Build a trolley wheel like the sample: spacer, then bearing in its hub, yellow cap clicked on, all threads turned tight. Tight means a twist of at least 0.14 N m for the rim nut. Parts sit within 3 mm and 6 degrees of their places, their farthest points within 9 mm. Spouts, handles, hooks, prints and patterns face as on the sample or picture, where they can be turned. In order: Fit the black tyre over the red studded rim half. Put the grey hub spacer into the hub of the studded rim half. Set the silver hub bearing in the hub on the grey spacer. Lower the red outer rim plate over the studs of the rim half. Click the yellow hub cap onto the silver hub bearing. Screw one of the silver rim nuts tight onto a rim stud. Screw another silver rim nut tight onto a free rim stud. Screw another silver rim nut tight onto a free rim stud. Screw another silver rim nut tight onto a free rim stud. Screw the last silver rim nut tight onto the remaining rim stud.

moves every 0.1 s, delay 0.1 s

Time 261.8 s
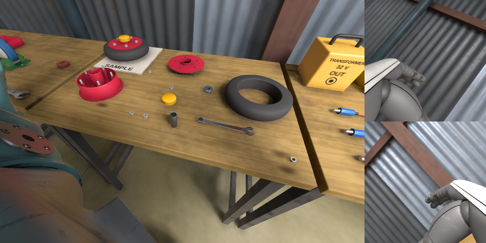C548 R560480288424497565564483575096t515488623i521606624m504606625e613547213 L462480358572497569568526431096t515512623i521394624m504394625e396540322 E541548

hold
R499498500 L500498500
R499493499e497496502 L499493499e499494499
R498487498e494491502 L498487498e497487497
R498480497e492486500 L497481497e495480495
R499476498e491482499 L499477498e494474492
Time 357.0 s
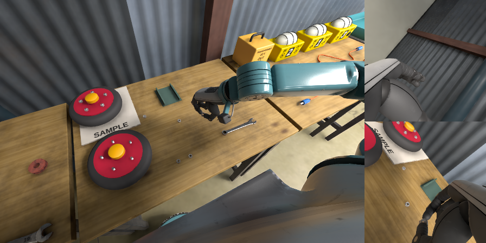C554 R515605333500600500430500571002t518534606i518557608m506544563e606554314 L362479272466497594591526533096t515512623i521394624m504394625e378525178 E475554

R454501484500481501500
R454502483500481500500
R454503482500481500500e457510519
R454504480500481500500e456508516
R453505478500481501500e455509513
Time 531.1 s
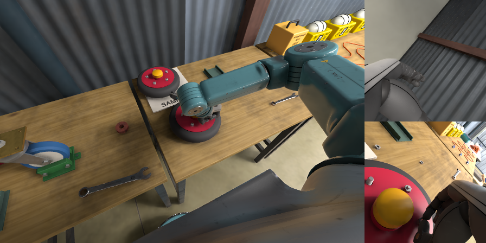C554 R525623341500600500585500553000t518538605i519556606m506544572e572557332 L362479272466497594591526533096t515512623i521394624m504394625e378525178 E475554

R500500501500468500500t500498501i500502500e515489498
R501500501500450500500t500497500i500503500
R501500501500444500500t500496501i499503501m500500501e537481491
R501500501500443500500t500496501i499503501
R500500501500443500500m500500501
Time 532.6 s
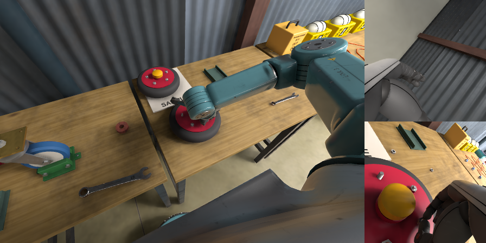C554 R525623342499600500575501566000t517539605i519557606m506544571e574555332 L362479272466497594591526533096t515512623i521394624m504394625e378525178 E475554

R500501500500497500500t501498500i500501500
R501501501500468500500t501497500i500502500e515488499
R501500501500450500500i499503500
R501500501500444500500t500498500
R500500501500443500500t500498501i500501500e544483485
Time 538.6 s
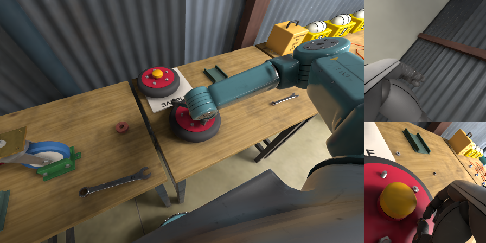C554 R525623342500600500554500584000t518536606i519559606m506543573e579553331 L362479272466497594591526533096t515512623i521394624m504394625e378525178 E475554

R500500501500447501500t499501501i499499501m500500501e547485477
R500500500500464501500t500502500i500499500
R500500500500488501500t501509496i501493497m500500499
R500501500500519500500t500501501i500497501m500500501
R500500500500543500500t500501500i500498500m500500499e463511520
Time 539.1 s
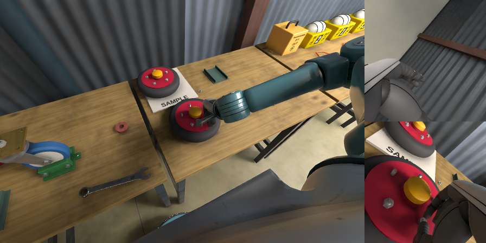C554 R525624342500600500486500599000t518537605i518559606m506543574e596548323 L362480272466497594591526533096t515512623i521394624m504394625e378525178 E475554

R500500499500555500500t500501500i500498500m500500499
R500500499500558500500t501503499i501497499m500500498e454516517
R500500499500558500500t501503498m500500498
R500500499500554499500t500503499
R500500499500537499500t500501499i500499499m500500501
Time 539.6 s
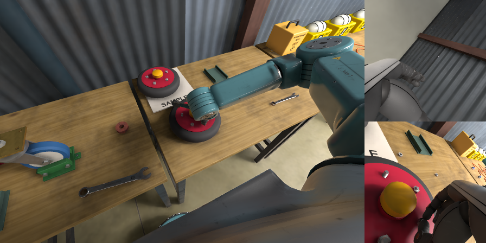C554 R525623342499600500568501574000t518538606i519556607m507543572e576554331 L362479272466497594591526533096t515512623i521394624m504394625e378525178 E475554

R499500499500513499500t500499500i499501500
R500501500500482500500i499502500e507492500
R501500501500457500500t500497500i499503500
R501500501500445500500t500496501i499504500
R500500501500443500500t500497500e541482488
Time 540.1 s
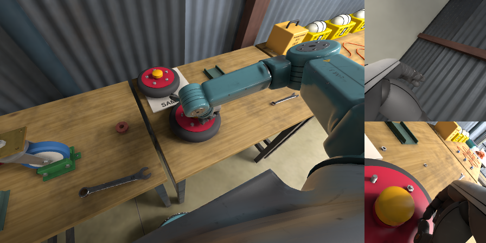C554 R525623342500600500570500571000t517537605i519558607m507543573e576555331 L362479272466497594591526533096t515512623i521394624m504394625e378525178 E475554

R500500501500443500500t500497501
R500500501500447500500t500501501i500498501m500500502
R500500501500465501500t500502500i500499501m500500501
R500500500500488501500t501510496i501493497m500500499
R500500500500519501500t501500500i500499500m500501501e483501510
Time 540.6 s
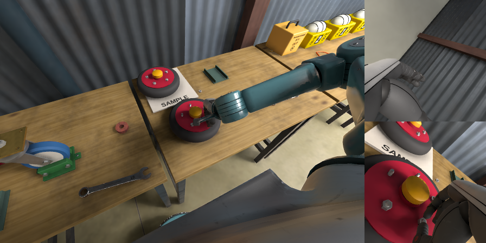C554 R525624342500600500487500599001t517535606i518560607m507543574e596548323 L362479272466497594591526533096t515512623i521394624m504394625e378525178 E475554

R499500500500543500500t501507496i501492496m500500499
R499500500500555500500t502515491i503485491m500500497
R500500499500558500500t503521486i504481487e454518516
R500500498500558500500t503520487i504481488m500500497
R499500499500554499500t502516490i502485491m500500498
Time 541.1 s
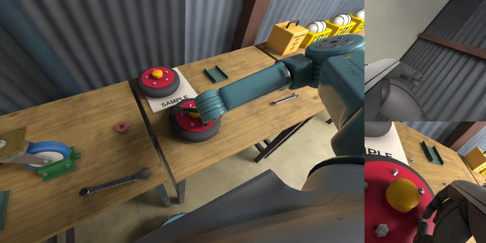C554 R525623342499600500552501586000t517536606i519559607m507543571e580553330 L362479272466497594591526533096t515512623i521394624m504394625e378525178 E475554

R499500499500536499500t500506497i500495497m500500501e478510504
R500500499500513499500t500499500i500501500
R500500500500482500500i499502500
R501500500500458500500t500497500i500503500
R501500501500445500500m500500501e534483492
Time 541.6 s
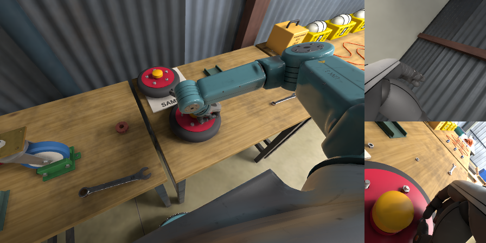C554 R525623342500600500582500557001t517536606i519560608m507543571e573556332 L362479272466497594591526533096t515512623i521394624m504394625e378525178 E475554

R500500501500443500500m500500502
R500500501500443501500t500498500i499501500m500500502
R500500501500447501500t500503500i499497500m500500503e547485478
R500500501500465500500t501503499i500498499m500500502
R500500500500488500500t501510496i501492496m500500499
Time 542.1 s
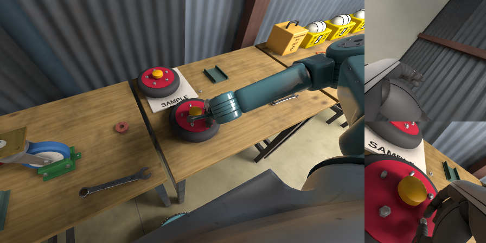C554 R525624342500600500498500600005t517533606i518562608m507543573e593549325 L362480272466497594591526533096t515512623i521394624m504394625e378525178 E475554

R500500500500519500500t500502500i500497500m499501500
R500500500500543501500t500505497i501493497m500500499e463510519
R500500500500555500500t502513492i503488493m500500497
R500501500500558500500t503519487i504483489
R500500499500558499500t503518488i503485490m500500497e458518511
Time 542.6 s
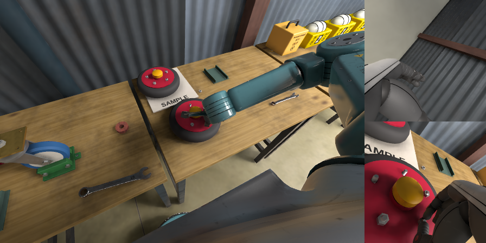C554 R525623342499600500533501594000t517536606i519557606m506543573e585551329 L362479272466497594591526533096t515512623i521394624m504394625e378525178 E475554

R500500498500555499500t502515491i502487493
R500500498500536499500t501505497i501496498m500500501
R501500499500512500500t500499500i499501500
R501501500501481500500t499498500
R501501501501457500500t500497500i499503500e522486497
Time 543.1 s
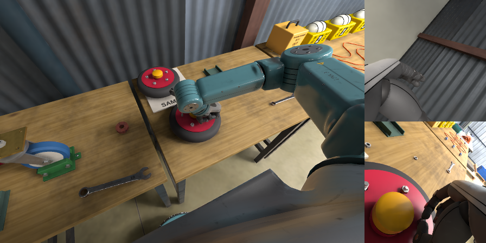C554 R525624342500600500587501549000t518536606i520557607m507543571e572558332 L362480272466498594591526533096t515512623i521394624m504394625e378525178 E475554

R500500502500445500500i499503500
R500500501499443500500
R500500501500443500500t500499500e546481483
R500499501500447501500t500503500i500499501m500500503
R500499500500465501500t500502499
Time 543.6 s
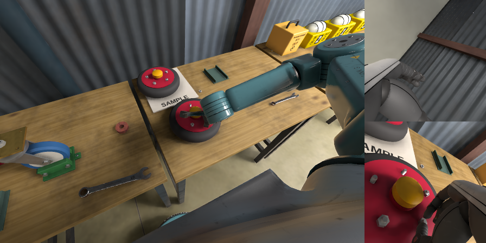C554 R525624342500600500516500599003t518533606i518560606m507543571e588550327 L362479272466497594591526533096t515512623i521394624m504394625e378525178 E475554

R500500500500488500500t501509496i501493497m499500500
R500501500500519500500t499500500i500499500m500500501
R500501499500543500500t500503499i501495498m500501500e463510520
R500500499500555500500t501509495i502490495m500500498
R500500499500558500500t502516490i503485491m500500497
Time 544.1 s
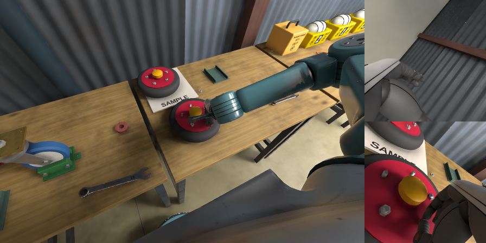C554 R525624342500600500514500599000t518537605i519557606m506543573e589549327 L362479272466497594591526533096t515512623i521394624m504394625e378525178 E475554

R499500499501558500500t502514491i502487492m500500497e459518511
R499500498501555499500t502511494i502490494
R499500499500536499500t501504498i500496498m500500501
R500500499500512500500t501499500i499501500m500500502
R500500501500482500500t500498500i497502500
